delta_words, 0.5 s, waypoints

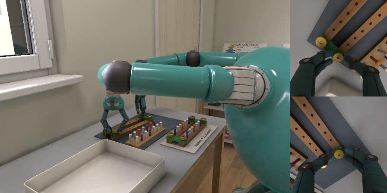R -28 391 1119, 0 100 1, -28 -1 96, 30, tips 0 -24 145, 12 23 147, -12 23 146. L -138 392 910, 0 100 -1, 100 0 -1, 28, tips 0 23 145, 12 -23 147, -12 -22 146. Base. Camera 445, -1 27 96, 100 2 0

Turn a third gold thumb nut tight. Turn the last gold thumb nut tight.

R right 1 away 1 ccw 60 tipright 1t500501500i500500500m500500500 L left 1 down 1 away 1 ccw 60 tipleft 1 open 1t500500500i500500500m500500500
